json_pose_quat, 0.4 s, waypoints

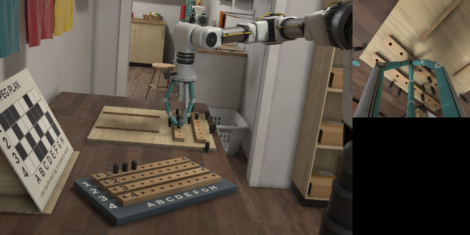R 472 -366 44, 0 0 -100, 30 -96 0, 9, tips 0 -11 199, 9 5 199, -10 5 199. Base. Camera 471 1026 453, 1 -96 -27, -100 -3 9
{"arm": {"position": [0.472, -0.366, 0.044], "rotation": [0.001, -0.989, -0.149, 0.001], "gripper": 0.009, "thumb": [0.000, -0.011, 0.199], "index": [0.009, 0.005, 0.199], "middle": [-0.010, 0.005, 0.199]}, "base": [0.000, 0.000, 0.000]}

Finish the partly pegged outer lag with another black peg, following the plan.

{"arm": {"position": [0.474, -0.352, 0.090], "rotation": [0.000, -0.989, -0.149, 0.000], "gripper": 0.000, "thumb": [0.000, -0.006, 0.197], "index": [0.000, 0.000, 0.196], "middle": [-0.001, 0.000, 0.195]}}
